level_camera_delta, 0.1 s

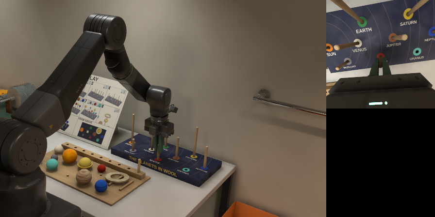R 30 654 1360, 5 100 7, 81 0 -59, 9. Base. Camera 731, 2 34 94, 100 -7 0

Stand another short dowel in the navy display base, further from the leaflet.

R500506500500500500491 B500500500
